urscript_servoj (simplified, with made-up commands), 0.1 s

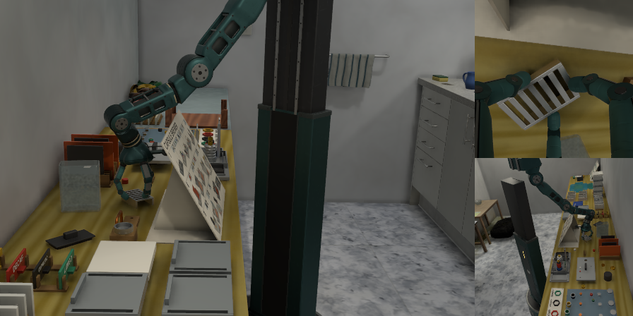R joints 24 31 37 -17 -100 -45, 421 -156 34, 4 20 -98, 94 31 10, 58, tips 0 -41 152, 25 15 149, -36 21 152. Torso joints 836. Base. Camera 1470 1143 620, -72 -63 -27, -66 75 3
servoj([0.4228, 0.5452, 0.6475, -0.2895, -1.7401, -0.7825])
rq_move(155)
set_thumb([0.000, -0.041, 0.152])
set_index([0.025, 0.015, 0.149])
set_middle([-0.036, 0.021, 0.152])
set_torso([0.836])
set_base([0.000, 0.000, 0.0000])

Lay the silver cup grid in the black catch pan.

servoj([0.4228, 0.5446, 0.6503, -0.2896, -1.7417, -0.7830])
rq_move(186)
set_thumb([0.000, -0.028, 0.149])
set_index([0.021, 0.012, 0.148])
set_middle([-0.021, 0.012, 0.148])
set_base([0.000, 0.000, -0.0003])
